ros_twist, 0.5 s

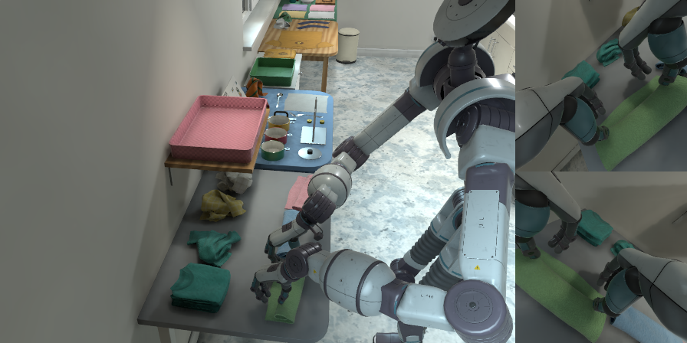R 542 202 796, -5 0 -100, 100 4 -5, 28, tips 22 34 153, 30 82 155, 6 82 155. L 559 361 795, -6 1 -100, -95 30 6, 28, tips 21 -34 153, 30 -83 154, 6 -82 154. Base. Camera 456 1285 1892, 13 -82 -56, -99 -15 -1

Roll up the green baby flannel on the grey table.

right_twist: {linear: {x: -0.056, y: 0.008, z: 0.016}, angular: {x: -0.04, y: -0.24, z: 0.00}}
right_gripper: {position: 0.028}
right_thumb: {thumb_x: 0.000, thumb_y: 0.000, thumb_z: 0.000}
right_index: {index_x: 0.000, index_y: 0.000, index_z: 0.000}
right_middle: {middle_x: 0.000, middle_y: 0.000, middle_z: 0.000}
left_twist: {linear: {x: -0.055, y: 0.008, z: 0.015}, angular: {x: -0.03, y: -0.26, z: 0.00}}
left_gripper: {position: 0.028}
left_thumb: {thumb_x: 0.000, thumb_y: 0.000, thumb_z: 0.000}
left_index: {index_x: 0.000, index_y: 0.000, index_z: 0.000}
left_middle: {middle_x: 0.000, middle_y: 0.000, middle_z: 0.000}
cmd_vel: {linear: {x: 0.000, y: 0.000}, angular: {z: 0.000}}
